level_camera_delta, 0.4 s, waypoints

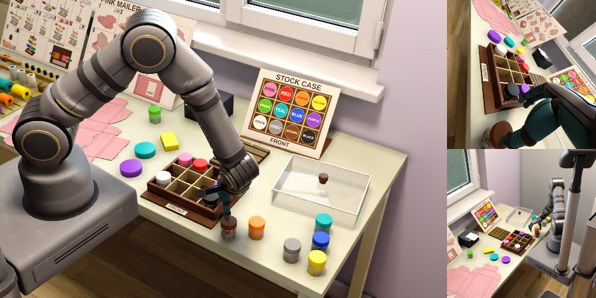R 21 814 910, 1 100 1, -11 -1 99, 60, tips 13 3 105, 18 75 105, 3 75 105. Base. Camera 894, 1 58 81, 100 -2 0

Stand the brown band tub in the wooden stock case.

R509518482500501501501t500500500i500500500m500500500 B500500500
